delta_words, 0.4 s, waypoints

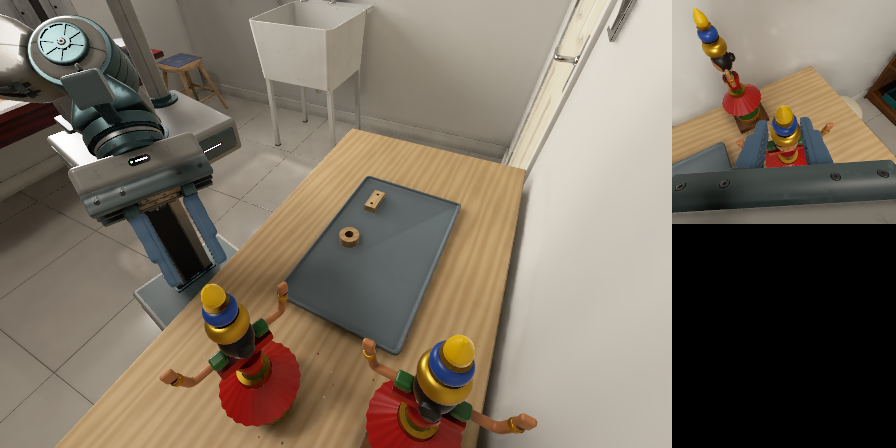R -147 251 192, 47 61 -64, -80 -2 -60, 35. Base. Camera 596, -2 72 70, 100 2 0

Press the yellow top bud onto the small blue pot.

R left 48 up 25 away 64 B500500500
